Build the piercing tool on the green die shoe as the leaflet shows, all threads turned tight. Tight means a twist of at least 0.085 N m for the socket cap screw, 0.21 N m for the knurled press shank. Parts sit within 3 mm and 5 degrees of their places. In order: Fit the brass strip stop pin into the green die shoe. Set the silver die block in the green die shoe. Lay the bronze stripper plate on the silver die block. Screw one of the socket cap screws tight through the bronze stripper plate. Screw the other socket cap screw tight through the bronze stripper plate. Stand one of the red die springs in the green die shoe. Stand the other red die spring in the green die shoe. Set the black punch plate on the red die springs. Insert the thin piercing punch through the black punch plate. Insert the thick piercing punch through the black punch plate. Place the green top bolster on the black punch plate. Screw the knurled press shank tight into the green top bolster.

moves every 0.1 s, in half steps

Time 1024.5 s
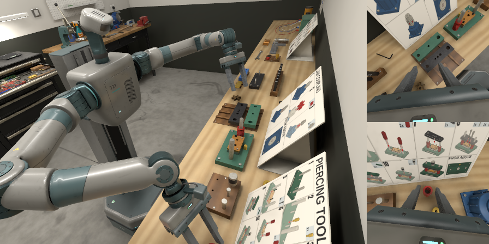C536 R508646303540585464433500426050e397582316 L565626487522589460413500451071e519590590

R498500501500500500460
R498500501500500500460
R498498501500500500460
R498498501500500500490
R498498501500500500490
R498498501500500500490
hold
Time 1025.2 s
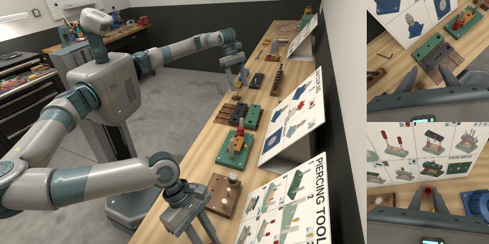C536 R508647304539585464433500426031e397582316 L565626487522589460413500451071e519590590

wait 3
R498468504e501486502
R501440512500498500500e504470505
R512416539499490498500
R523408573500482500500
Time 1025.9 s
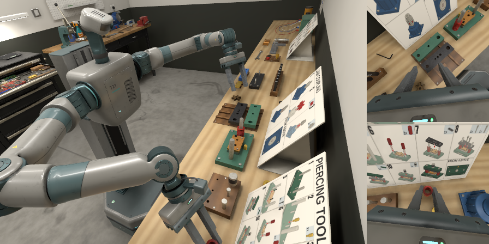C536 R509641305540585465434500425031e397579316 L565626487522589460413500451071e519590590

R533412603500476500500
R538418619500472500500
R542422629500470500500e546460518
R543426633500468500500e551456521
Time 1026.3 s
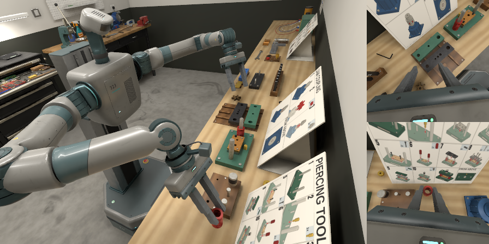C536 R514628321544584470444500417031e402573318 L565626487522589460413500451071e519590590

R543428636500468500500e557454525
R544434637500468500500e559454528
R545438642500466500500
R546446643500466500500
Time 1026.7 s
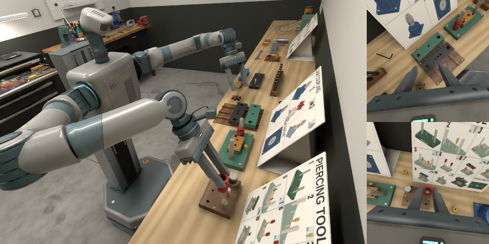C536 R521618342549585478459500409031e410566322 L565626487522589460413500451071e519590590

R544452645500464500500
R545458646502464499500
R545464646502464499500e575474543
R547470648502464499500e578474546
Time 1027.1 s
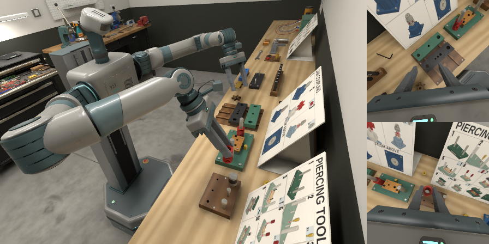C536 R528612363552585487476500403031e421561327 L565626487522589460413500451071e519590590

R544476647500464500500
R542484641500466500500
R530510610500474500500
R520536573
